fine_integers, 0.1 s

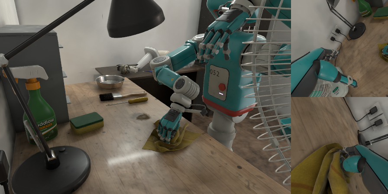R 363 101 13, 0 0 -100, 93 36 0, 0, tips 14 45 71, 15 48 83, 3 39 79, -8 39 81, -18 40 72. L 356 207 278, 0 0 -100, -100 0 0, 63, tips 10 8 81, 14 -69 82, 3 -70 83, -8 -70 80, -19 -69 68. Camera 662 482 353, -45 -81 -39, -88 47 3
36293,10144,1340,17790,25846,-22,0,1414,4471,7104,1516,4782,8301,264,3852,7923,-821,3869,8062,-1840,4041,7212,35600,20736,27831,22197,-22208,-18,6340,995,761,8134,1392,-6944,8210,263,-6975,8270,-828,-7025,8021,-1856,-6865,6761

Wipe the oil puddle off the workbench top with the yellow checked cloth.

36493,15258,1553,16878,26452,-45,0,1704,6048,5407,1237,1302,6530,298,3555,7790,-822,3866,8064,-1832,4103,7213,35618,20722,27824,22190,-22203,-14,6340,995,761,8134,1392,-6944,8210,263,-6975,8270,-828,-7025,8021,-1856,-6865,6761
